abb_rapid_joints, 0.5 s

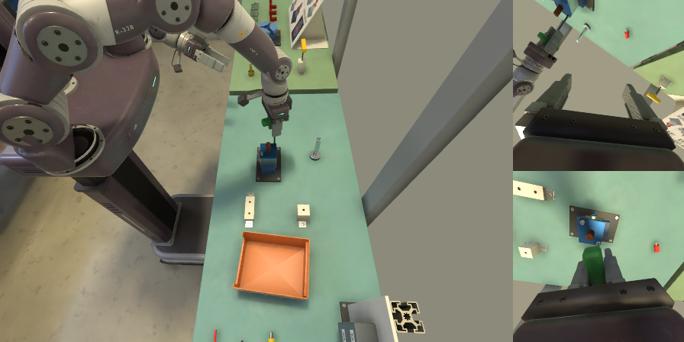R joints -28 51 23 67 -1 38 8, 483 38 1020, 0 -1 -100, -35 94 -1, 24. L joints 68 21 63 120 -73 -69 2, 307 265 1098, 87 -24 -43, 4 91 -42, 94. Torso joints 903. Base. Camera 479 -482 1602, -7 53 -85, 100 4 -6
T_ROB_R: MoveAbsJ [-28.3,51.0,23.4,67.5,-0.6,38.4,8.5], vmax, fine, tool0;
T_ROB_R: g_MoveTo 23.6;
T_ROB_L: MoveAbsJ [67.8,20.8,63.2,120.2,-72.8,-69.4,2.1], vmax, fine, tool0;
T_ROB_L: g_MoveTo 94.0;
Set_torso [902.7];
Set_base [0.0,0.0,0.0];

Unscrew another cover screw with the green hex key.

T_ROB_R: MoveAbsJ [-28.3,51.1,23.6,67.3,-0.4,38.1,-52.1], vmax, fine, tool0;
T_ROB_R: g_MoveTo 0.0;
T_ROB_L: MoveAbsJ [67.8,20.7,63.2,120.2,-72.8,-69.4,2.2], vmax, fine, tool0;
Set_base [0.1,0.0,0.0];
